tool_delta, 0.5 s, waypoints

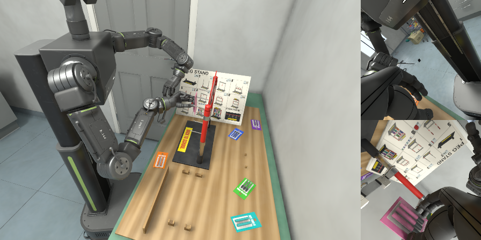R 78 451 733, 97 -5 -24, 24 -3 97, 32, tips 12 16 104, 19 61 105, 5 61 105, -8 36 47, -18 35 42. L -44 494 863, -6 100 -7, 66 9 74, 21, tips 12 -23 105, 20 -57 106, 5 -57 105, -8 -34 55, -18 -33 50. Base. Camera 706, 2 60 80, 100 -4 0

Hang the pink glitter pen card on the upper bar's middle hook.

R504500513500499499486t503526493i499487497m499488496r500500500l500500500 L500500500500500501499t500500500i500500500m500501500r500500500l500500500 B500500500
